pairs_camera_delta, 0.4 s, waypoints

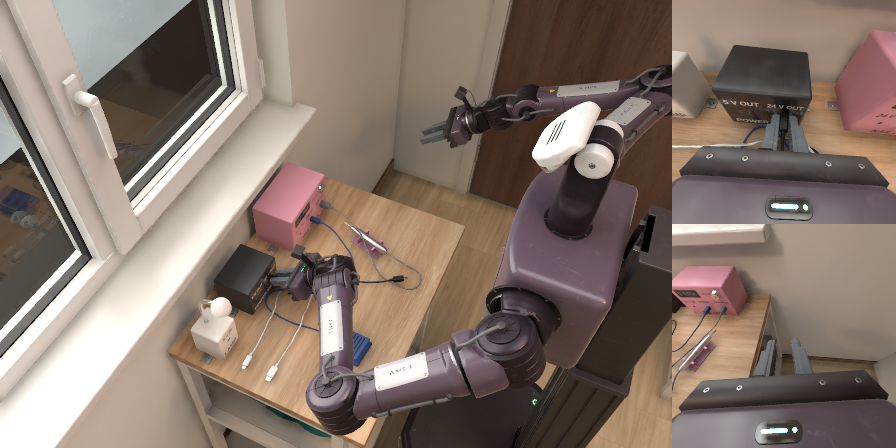R 240 -234 1675, -78 19 59, 29 -74 61, 22. L -140 131 1524, -73 10 68, 44 -70 57, 13. Base. Camera 1309, -1 -64 -77

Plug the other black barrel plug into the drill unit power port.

R: position x=+0 y=+0 z=+0 | L: position x=+1 y=+0 z=+0 rotation rx=+0.0 ry=+0.1 rz=+0.0 grip=+14 | base forward=+0 left=+0 turn_left=+0.0
